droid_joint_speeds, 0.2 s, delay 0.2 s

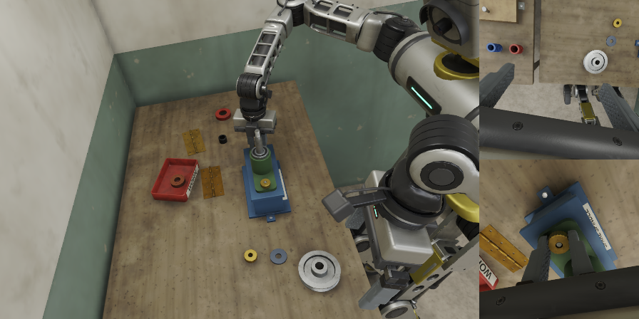R joints 103 53 -115 109 -87 72 169, 424 -235 891, 1 3 -100, -90 44 0, 24. L joints -12 119 40 109 -60 88 -160, 387 310 1168, 27 -7 -96, -26 -96 0, 110. Torso joints 391. Base. Camera 542 541 1648, -5 -70 -71, -97 21 -14

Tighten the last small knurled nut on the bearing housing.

[0.00, 0.00, 0.00, 0.00, 0.00, 0.00, 0.00, 0.68, 0.00, 0.00, 0.00, 0.00, 0.00, 0.00, 0.00, 0.00, 0.000, 0.000, 0.000, 0.00]
